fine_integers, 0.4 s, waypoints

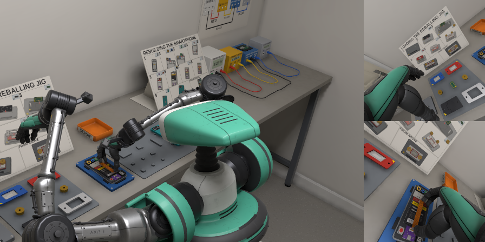R 512 -10 43, 0 0 -100, 100 -9 0, 59, tips 14 9 125, 24 86 125, 6 81 124, -10 43 56, -22 42 51. L 458 302 281, 0 0 -100, -100 0 0, 96, tips 15 12 123, 21 -106 124, 4 -106 125, -13 -107 122, -28 -104 102. Base. Camera -490 939 1055, 51 -70 -50, -75 -65 12
51150,-1019,4277,-23183,-21142,19,5920,1417,902,12456,2431,8574,12524,629,8071,12446,-987,4306,5595,-2158,4168,5130,45755,30157,28074,22213,-22205,-1,9600,1508,1201,12308,2108,-10567,12423,400,-10621,12530,-1252,-10690,12154,-2812,-10438,10221,0,0,0

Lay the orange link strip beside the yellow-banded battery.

51084,-1247,3329,-23183,-21141,21,4486,1522,1656,12441,2367,7955,12512,635,8184,12476,-1000,4335,5572,-2090,4083,5209,45675,30124,28125,22218,-22202,2,9600,1508,1201,12308,2108,-10567,12423,400,-10621,12530,-1252,-10690,12154,-2812,-10438,10221,-26,-21,-2
